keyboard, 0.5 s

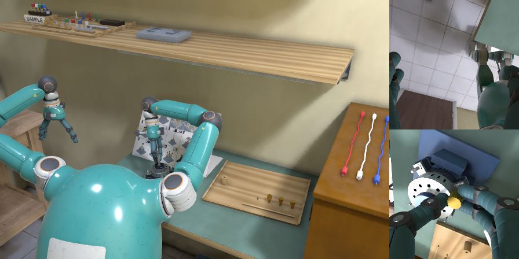R -166 835 1335, 10 95 -29, 9 28 95, 10, tips 0 -15 145, 12 13 146, -12 12 146. L -565 721 1312, 0 100 0, 98 0 -22, 126, tips 0 75 145, 12 -74 147, -12 -74 147. Camera 1815, 0 46 89, 100 0 0

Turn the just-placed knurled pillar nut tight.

R> a2 w1 i6 e58 l17 x10 middle 0 -1 -1
